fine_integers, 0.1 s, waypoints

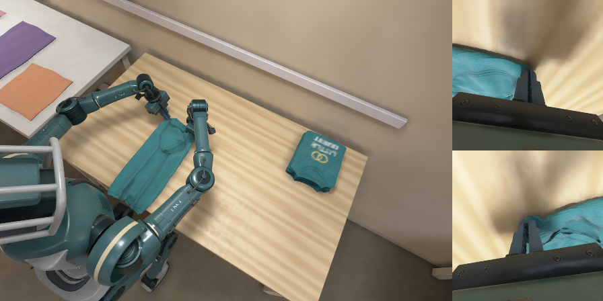R 592 -94 828, -6 11 -99, -100 0 6, 6. L 606 77 830, 2 -32 -95, 100 1 2, 3. Base. Camera 111 -487 1844, 42 20 -89, 49 -87 3
59238,-9435,82845,-21911,21895,1869,641,60569,7724,83026,20334,20450,-3127,314,0,0,0

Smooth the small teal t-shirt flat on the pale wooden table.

57472,-9457,86017,-21464,21286,1148,165,58650,7782,86236,20049,19928,-2491,28,0,-3,0
